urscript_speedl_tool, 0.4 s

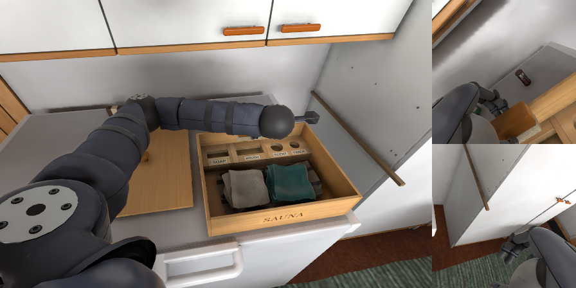R 467 311 48, 0 100 0, 60 0 80, 32, tips 15 23 124, 24 70 125, 6 71 125, -10 40 66, -21 39 60. L 112 412 478, -5 96 29, 15 29 -94, 31, tips 15 -24 124, 24 -69 125, 6 -70 125, -10 -42 56, -22 -42 51. Base. Head 37 45. Camera 544, 0 71 71, 100 0 0

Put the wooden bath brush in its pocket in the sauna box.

speedl(in_tool([0.000, 0.000, 0.000, 0.00, 0.00, 0.00]), a=5) # right
rq_move(168) # right
set_thumb([0.000, 0.000, 0.000]) # right
set_index([0.000, 0.000, 0.000]) # right
set_middle([0.000, 0.000, 0.000]) # right
set_ring([0.000, 0.000, 0.000]) # right
set_little([0.000, 0.000, 0.000]) # right
speedl(in_tool([0.007, 0.022, 0.027, 0.00, 0.00, 0.00]), a=5) # left
rq_move(212) # left
set_thumb([0.000, 0.000, 0.000]) # left
set_index([0.000, 0.000, 0.000]) # left
set_middle([0.000, 0.000, 0.000]) # left
set_ring([0.000, 0.000, 0.000]) # left
set_little([0.000, 0.000, 0.000]) # left
set_base([0.000, 0.000, 0.000])
set_head([0.00, 0.00])
